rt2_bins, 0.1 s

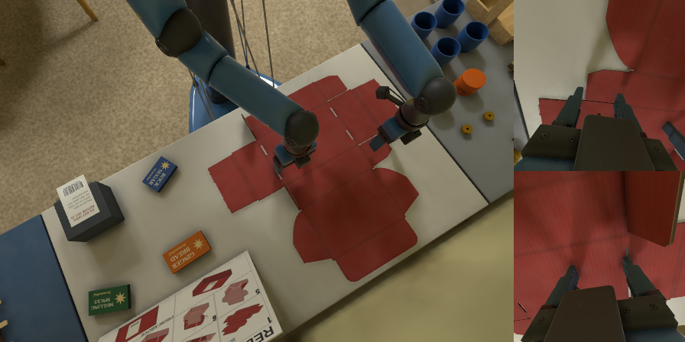R 496 -55 15, 0 0 -100, -5 -100 0, 80. L 587 185 38, -1 -8 -100, -4 -100 8, 56. Base. Camera 663 -248 804, -24 12 -96, 53 85 -3

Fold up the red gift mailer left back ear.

0 128 128 128 128 128 128 38 128 128 128 128 128 128 103 128 128 128
